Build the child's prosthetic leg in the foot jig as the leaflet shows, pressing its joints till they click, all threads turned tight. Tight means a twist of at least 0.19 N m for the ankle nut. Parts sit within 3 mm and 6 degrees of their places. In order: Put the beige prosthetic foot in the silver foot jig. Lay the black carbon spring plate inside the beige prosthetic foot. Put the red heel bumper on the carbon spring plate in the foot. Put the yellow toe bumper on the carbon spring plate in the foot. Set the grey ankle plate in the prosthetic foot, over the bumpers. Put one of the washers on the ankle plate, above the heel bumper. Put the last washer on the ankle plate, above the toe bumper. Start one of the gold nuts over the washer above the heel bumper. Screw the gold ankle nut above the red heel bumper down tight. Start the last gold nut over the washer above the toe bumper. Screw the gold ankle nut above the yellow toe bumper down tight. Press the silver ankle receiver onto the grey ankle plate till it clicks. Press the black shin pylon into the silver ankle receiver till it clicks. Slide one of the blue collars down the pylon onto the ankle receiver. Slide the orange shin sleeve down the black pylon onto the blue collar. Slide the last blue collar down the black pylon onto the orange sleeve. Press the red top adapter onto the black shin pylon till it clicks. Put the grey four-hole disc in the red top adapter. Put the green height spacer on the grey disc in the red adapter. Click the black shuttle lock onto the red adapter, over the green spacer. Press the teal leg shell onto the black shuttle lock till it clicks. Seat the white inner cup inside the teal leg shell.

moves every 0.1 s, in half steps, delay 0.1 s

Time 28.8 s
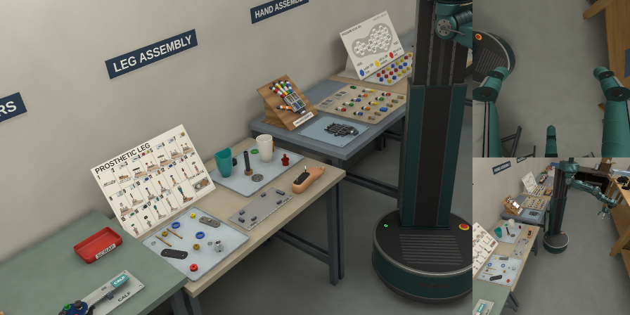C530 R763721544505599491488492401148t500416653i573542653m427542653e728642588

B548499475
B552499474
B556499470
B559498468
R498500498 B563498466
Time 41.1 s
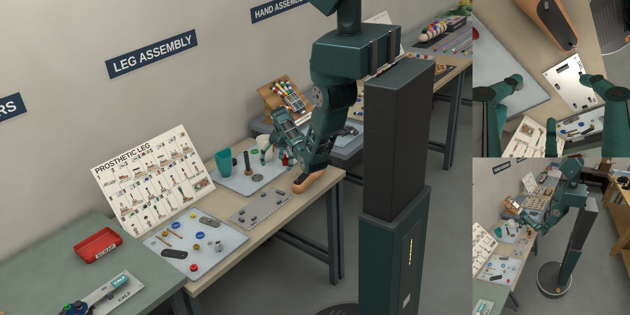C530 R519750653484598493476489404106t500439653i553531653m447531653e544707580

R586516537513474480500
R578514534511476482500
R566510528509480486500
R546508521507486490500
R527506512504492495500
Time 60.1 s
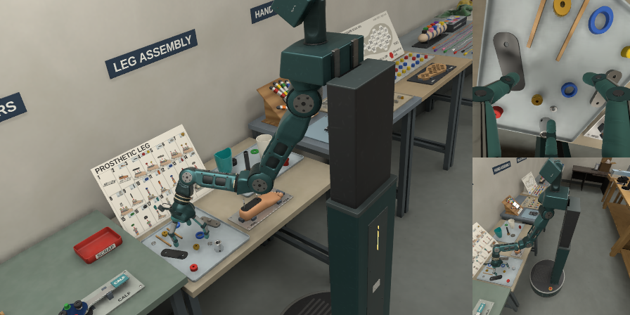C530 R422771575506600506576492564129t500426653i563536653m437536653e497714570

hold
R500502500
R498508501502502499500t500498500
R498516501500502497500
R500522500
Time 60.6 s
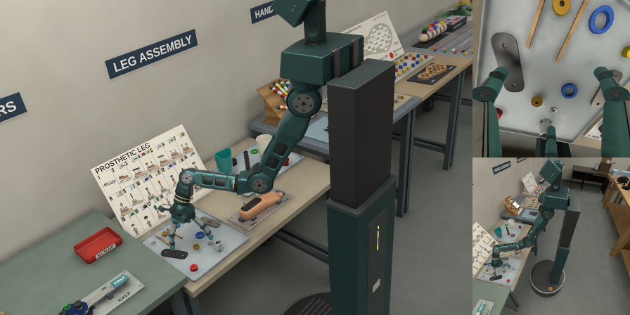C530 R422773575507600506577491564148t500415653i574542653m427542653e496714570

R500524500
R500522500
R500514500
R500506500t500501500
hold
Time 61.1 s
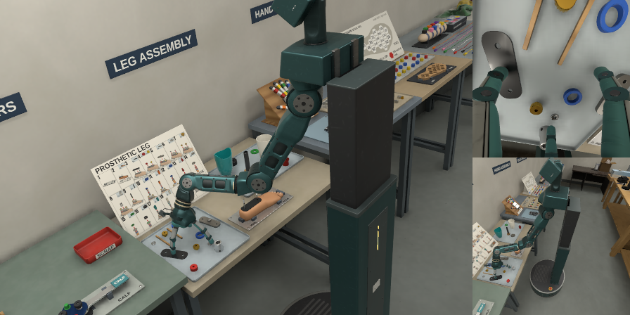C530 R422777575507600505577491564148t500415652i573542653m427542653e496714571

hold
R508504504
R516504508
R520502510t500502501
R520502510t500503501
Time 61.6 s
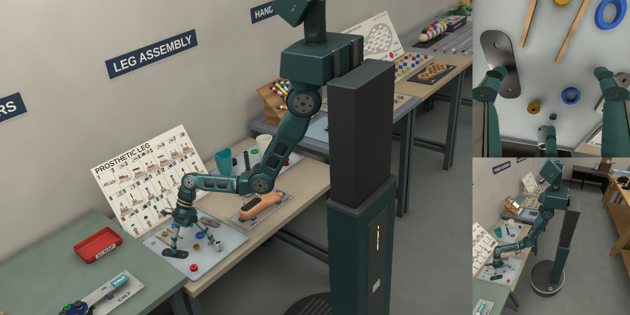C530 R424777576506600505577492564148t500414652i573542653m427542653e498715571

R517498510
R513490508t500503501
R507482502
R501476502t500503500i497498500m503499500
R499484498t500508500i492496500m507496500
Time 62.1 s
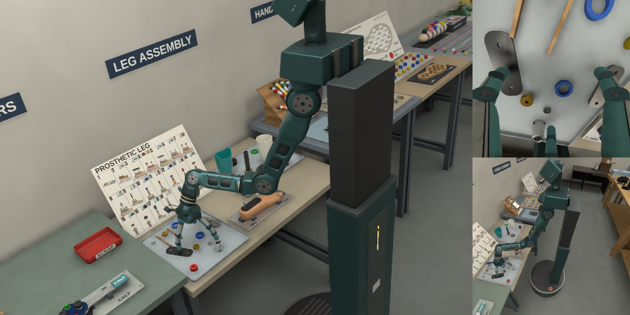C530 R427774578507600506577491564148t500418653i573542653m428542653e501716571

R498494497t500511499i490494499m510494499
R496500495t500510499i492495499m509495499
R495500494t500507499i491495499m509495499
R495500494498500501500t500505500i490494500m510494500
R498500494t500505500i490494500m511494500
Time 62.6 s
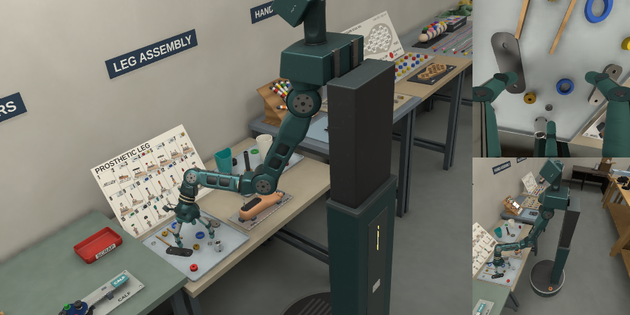C530 R426773576507600505577491564117t500432652i557533652m443533652e500716571

R498500494t500506500i489494500m511494500
R497502492t500507500i490494500m511494500
R494502492500500503500t500508500i490494500m511494500
R494500492t500508500i490494498m511494497
R496500491t500509500i490494494m510494493
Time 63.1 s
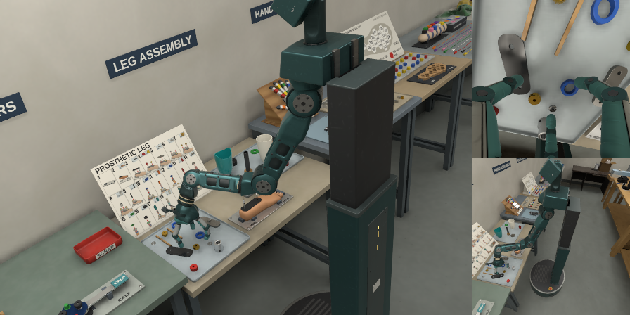C530 R425773574506600505577492564085t500443652i542524652m459523652e500716570

R496500491t500509500i490494490m508495491
R497500492498500501500t500510500i494497493
R496500491t500512494i496498493m504498493
R496502491498500501500t500512490i498499496
R494502492t500508492i498499497
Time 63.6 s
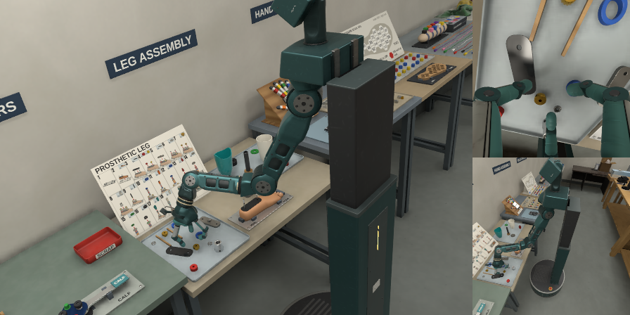C530 R423774572505600504577494564056t500461647i531518641m470517640e499716569

R496502491498500501500t500504494
R496500491t500503498m501499500
R496500491t500501502i495497498m505497499
R494500489500500503500t500498501i500500499m500500501
R494502489t500500498i500500499m499500500
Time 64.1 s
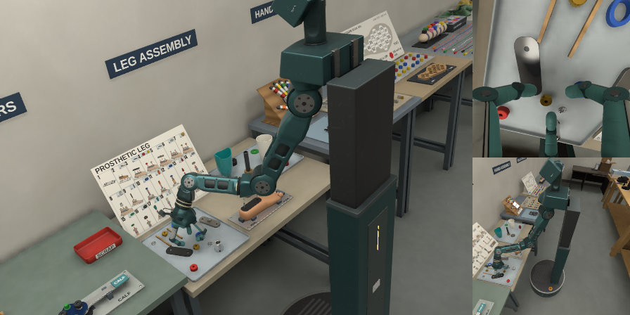C530 R422774569504600503577495564049t500465643i527516638m473516639e499715568

R496502491498500501500t500501496i502501501
R496500491
R496500491498500501500
R496500491
R496500491498500501500
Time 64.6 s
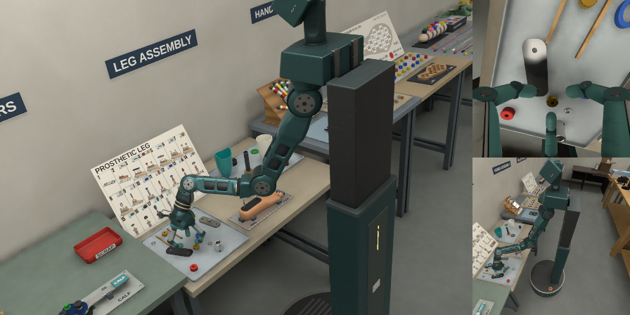C530 R421774567503600502577496564051t500466639i529517639m471517639e498715568

R494502492
R494502492
R496500491498500501500
R497500492
R497500492500500503500
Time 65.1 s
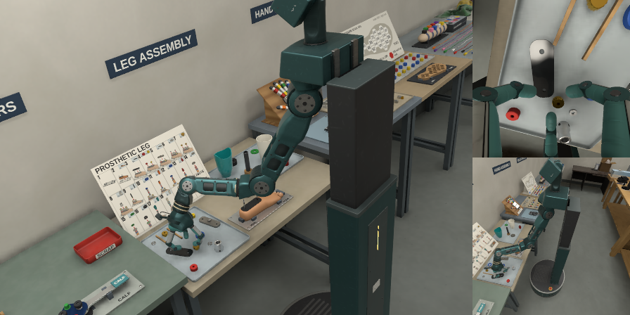C530 R419774564502600501577498564051t500466639i529517639m471517639e497715567

R495500494
R495500494
R495500494
R497500492498500501500
R498500494
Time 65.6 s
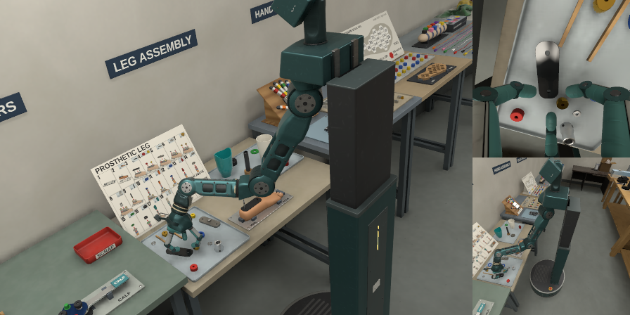C530 R418774562501600501577499564051t500466639i529517639m471517639e497715567

R499502496
R498502497
hold
hold
hold
R500498500
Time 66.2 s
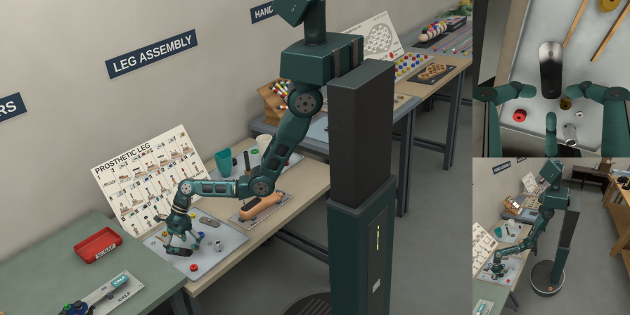C530 R418775562501600500577499564051t500466639i529517639m471517639e497714566

hold
R500500500
hold
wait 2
R500514500500498500500
R501528502
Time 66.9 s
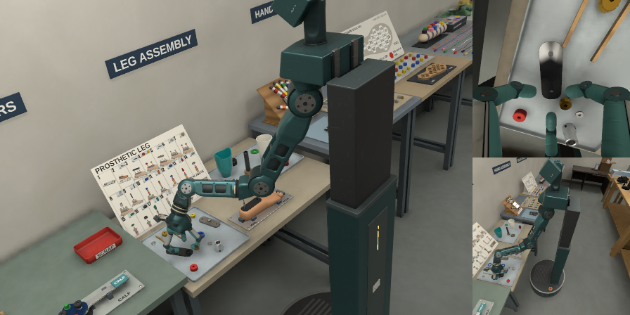C530 R418776562501600500577499564051t500466639i529517639m471517639e496714566

R501532502498498501500
R500532500
R500528500
R500522500
hold
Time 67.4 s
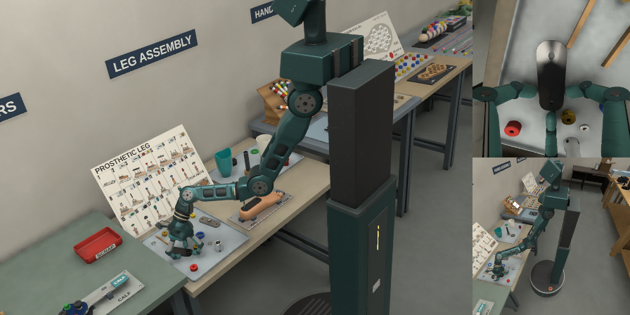C530 R417783562500600500576500565051t500466639i529517639m471517639e496714567

R503512500t500502498i498499498m502499498
Rt500508498i493496498m507496498
Rt500512498i490494498m511494498
Ri490494500m510494500
Rt500498500i497498498m501499498
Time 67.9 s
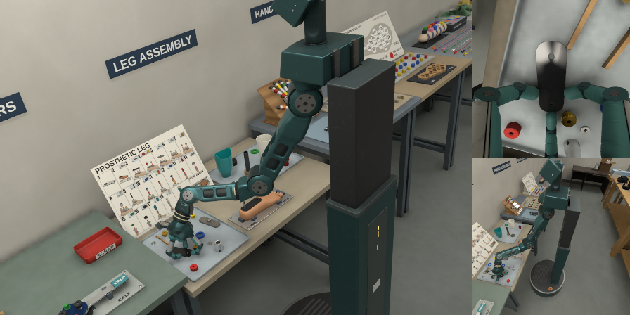C530 R417783562499600500576501565043t500470639i527515638m475514638e496714567

Rt500500498i494497495m503498496
Rt500501498
Ri495497497
Rm502499499
hold
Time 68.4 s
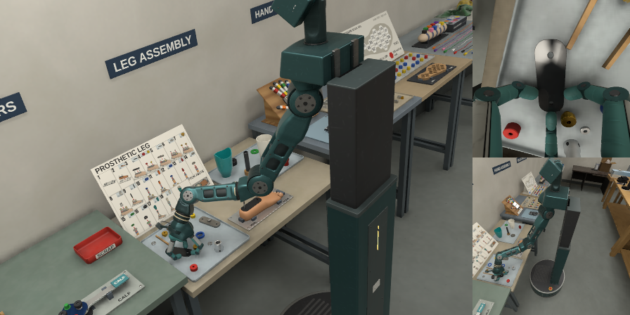C530 R417784562499600500576501565043t500469637i526515636m476514635e496714567

hold
R503490500
R504474499502496499500
R507466502500486500500t500503499i496496498m501499500
R513470508500472500500i497496498
R521474511500454500500i497496498m500499500
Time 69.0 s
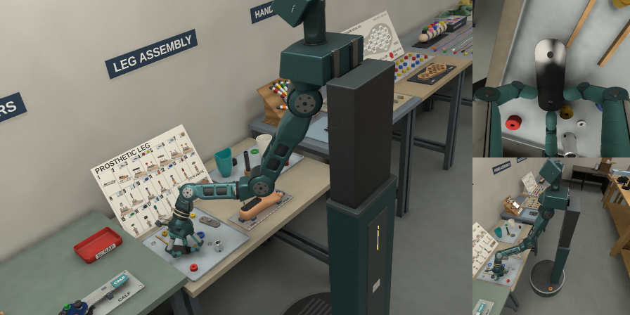C530 R419778562500600500571500571043t500468638i526515636m476514635e497715567

R526478515501440502500i497496498m500499500
R529480518502434506500i497496498m500499500
R530480517503434510500t500504498i497496498m500499500
R532482516506436521500i497496498m500499500
R532482516509438528500i497496499m500499501
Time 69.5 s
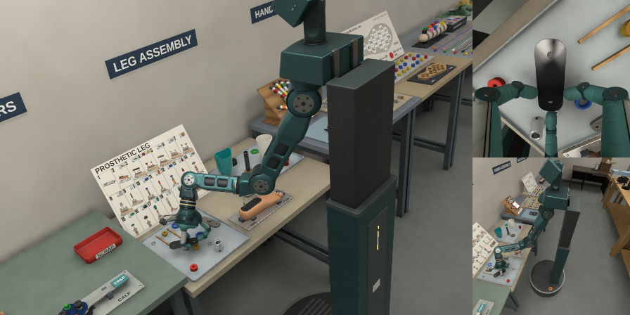C530 R426772566492600501521501598043t500468638i526515636m476514635e501716570

R532484516514442532500i497496498m499499500
R531484514518444534500i497496498m503498498
R531486514521444534500i497496498
R529486515525446533500i497496498m501499499
R529486515531448531500i497496498
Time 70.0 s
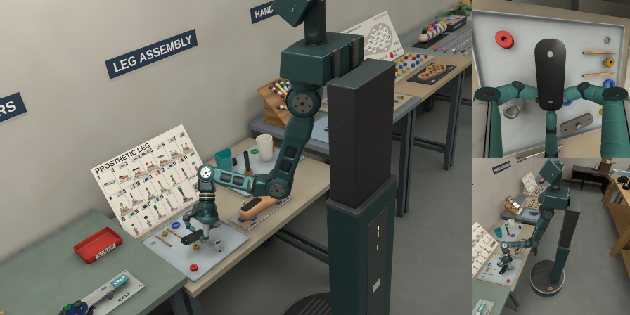C530 R434768571460592503468483593042t500468638i526515636m477513635e516722568

R531486514537448529500i497495498
R532486516541448524500i497495498
R532486516545448519500i497496498m501499499
R532486516547450512500i497496498
R533486517549450505500i497496498m500500501
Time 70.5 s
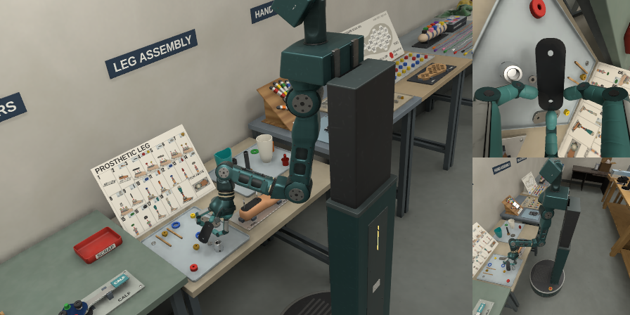C530 R442763575437577508438443554042t500468638i526515636m477513635e531725564

R533486517550450500500i497496498
R533486517551450494500i498496498
R533486517551452491500i497496498m501499499
R532486519553452490500i497496499
R533486520550452487500i497496499
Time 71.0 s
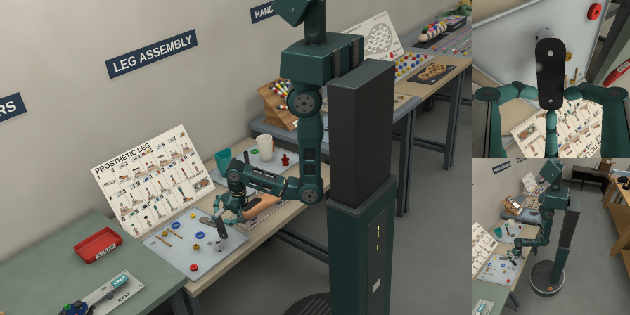C530 R452759580434574513425435490042t500468638i526515636m477513635e540725562

R535486519549452483500i497496498
R533488517546452478500i498496498
R532490519543450475500i498496498
R530492520539450468500i498496498
R530494517534450462500i498496498m500499500
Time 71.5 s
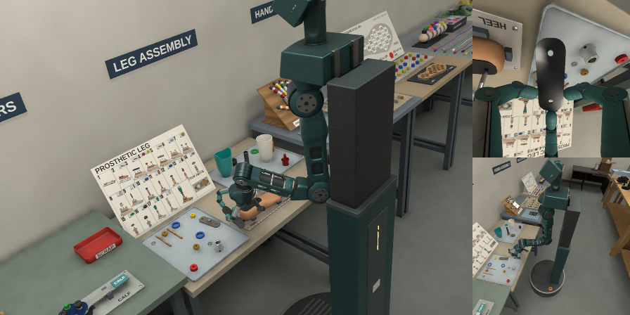C530 R461756586442580517434466432042t500468637i526515637m477513635e546725562

R529496518527448459500i498496498
R529498518520448457500i498496498
R529498518515448456500i498496498
R528498517510446457500i498496498m500499500
R526498518504444459500i498496498m500499500
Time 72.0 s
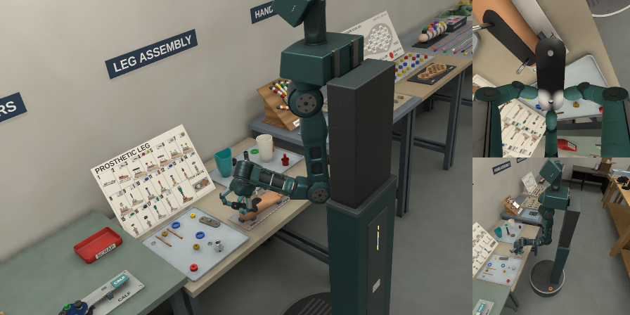C530 R470756591469594512471503404042t500468637i526515636m477513635e544725562

R526498518499444463500i498496499m500499500
R525498516496448468500i498496499m500499500
R524500515495456474500i498496499m500499500
R516500511495468481500i497496498m500499500
R509498506496480488500i497496498m500499500
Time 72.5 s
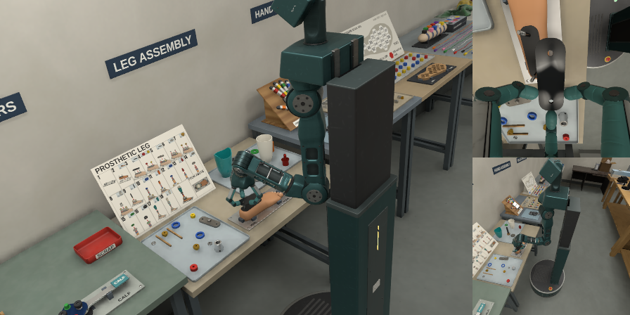C530 R477755595496600502519502402042t500469637i526515637m477513635e541725561

Ri497496498m500499500
Ri497496498m500499500
R500500500500500500500i497496498m500499500
Ri497496498m500499500
Ri497496498m500499500
Ri497496498m500499500
Ri497496498m500499500
Ri497496498m500499500
Ri497496498m500499500
Ri497496498m499499500
R501500502i497496498m499498500
R497504512502500499500i497496498m501499499
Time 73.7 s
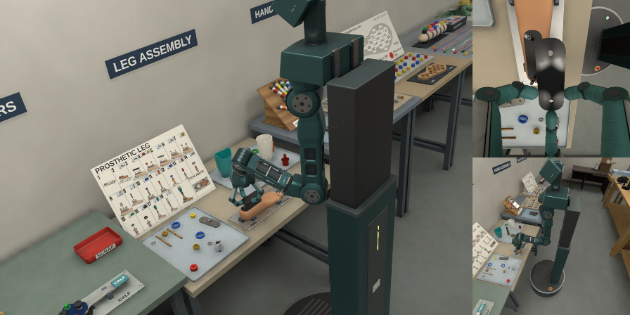C530 R478755595500600500525500403042t500469637i526515637m477513635e540725562

R493508528503500498500i497496498
R492510539505502496500i497495498
R491512542505502496500i497495499
R493514530i497495498
R496516515503500500500i497495498
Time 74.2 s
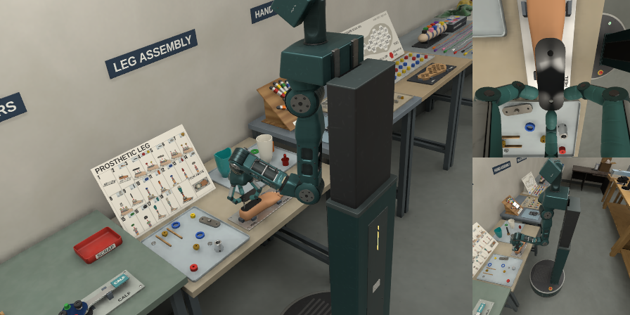C530 R476758604502600503524502403042t500469637i526515637m477513635e536725563

R498516504i497495498
R500514500i497495498
R500508500i497495498
Ri497495498m500499500
Ri497495498
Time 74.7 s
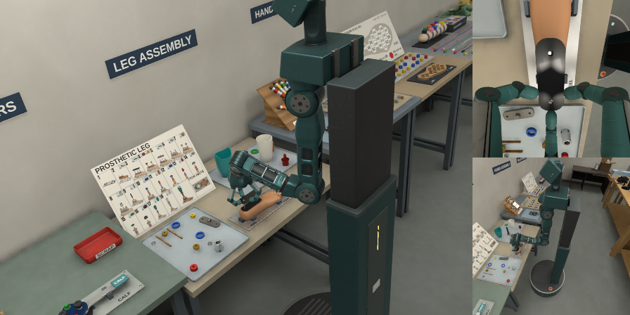C530 R476761605502600504524503403042t500469637i526515637m477513635e537725562

Ri497495498
R502502499i497495498
R502510499i497495498
R500518500i497495498
R500524500i497495498m500499500
R500526500i497495498m500499500
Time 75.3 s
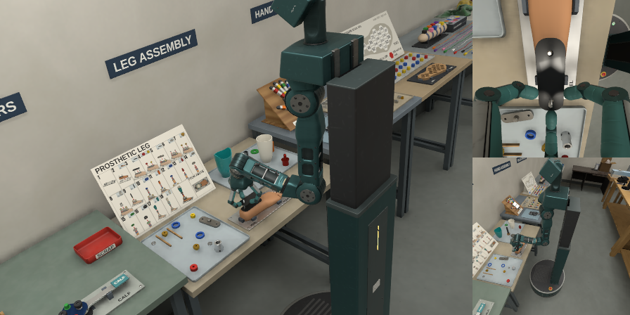C530 R476765605502600504524503403042t500469637i526515637m477513635e538725562

R500526500i497495498
R500522500i497495498
R500518500i497495498m501499500
R500516500t500502499i498497499
Rt500501500i499499500m501500500
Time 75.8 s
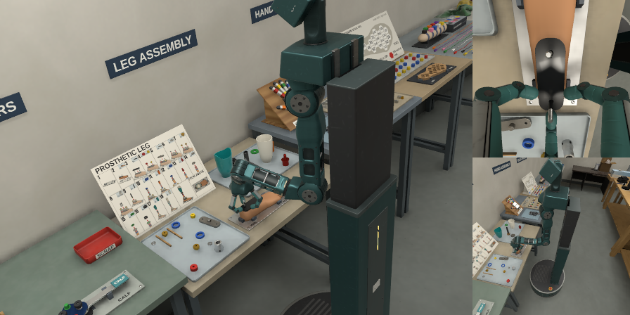C530 R476771605502600504524503403042t500469637i526515637m478513635e539725562

Rt500499501i501500500m499500500
Rt500499502i501501500m498501500
Rt500498503i502501500
Rt500499500i502501500m495503501
Rt500500498
Rm496502502
hold
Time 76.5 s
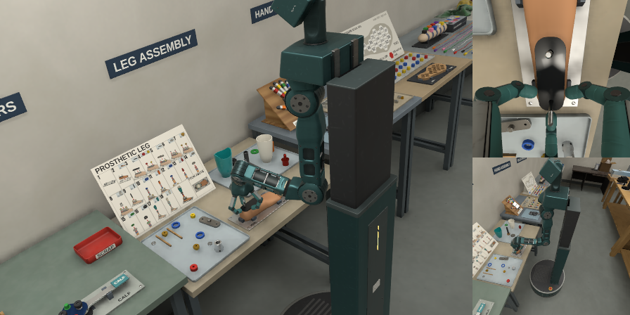C530 R476771605502600504524503403048t500467638i528516637m473516636e539725562

hold
R500482500
R499462498
R498442497
R496432495t500503499i498499499m502499499
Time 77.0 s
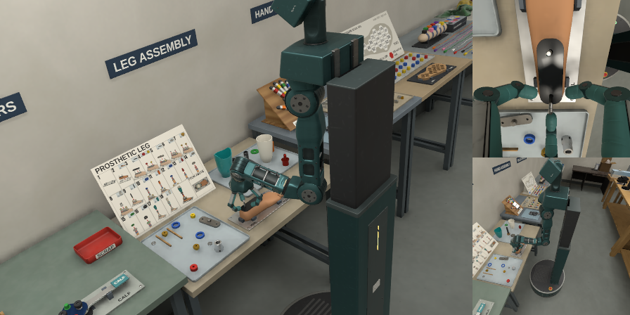C530 R476763605502600504524504403049t500467637i528516637m472516637e538725562

R490448487499496498500t500502499
R482476476499490498500t500503498i495497498m504497498
R466504455499482498500t500498501i499500500m501500500
R453522438497476500500t500501500i497498499m503498499
R446530426497472500500t500500501i500500501m500500501
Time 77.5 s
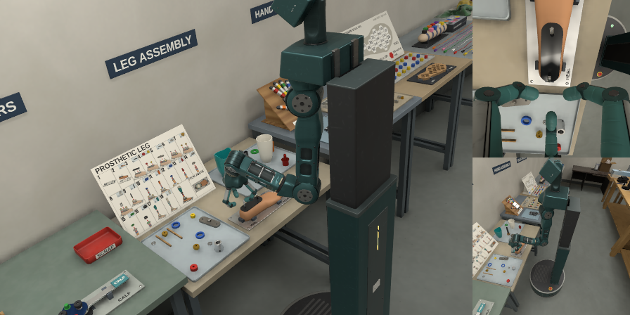C530 R469759595502600503536502407043t500469637i525515636m475515636e534725563

R442530421498468501500t500500499i499499500m501499500
R438528419498468501500t500501500i501501501m499501501
R438526419496468501500
R440522418496468501500
R440520418496468501500
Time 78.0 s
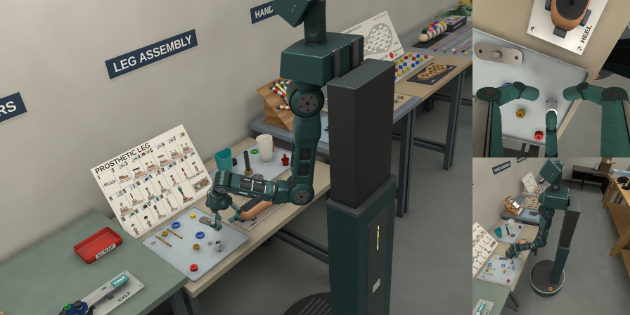C530 R452766573502600502562501422042t500471637i525515637m475515637e526724562

R438518419497468502500
R438518419497468502500
R439518416498468501500
R441518419498468501500
R446518426497470502500
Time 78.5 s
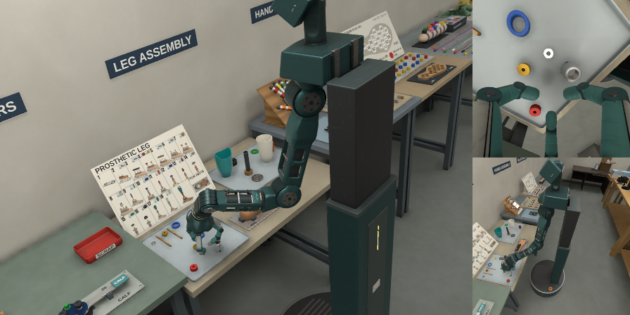C530 R435771550501600502583500445042t500471637i525515637m475515637e513721556

R453514438496476501500
R467508457498484501500
R481506475498490501500
R493504490
R499500498498498501500
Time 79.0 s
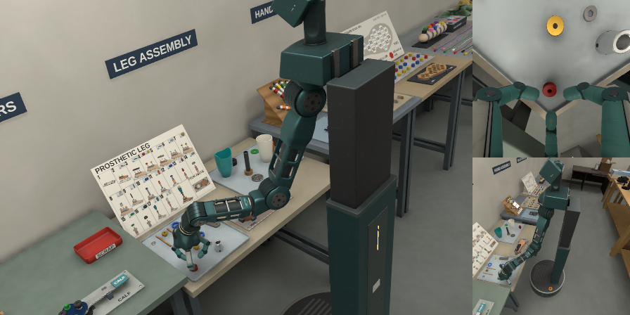C530 R427774539501600500590499457042t500471637i525515637m475515637e506718552

hold
hold
hold
R498508501500498500500t500501500i499499500m501499500
R497518502500494500500t500503499i496498498m504498498
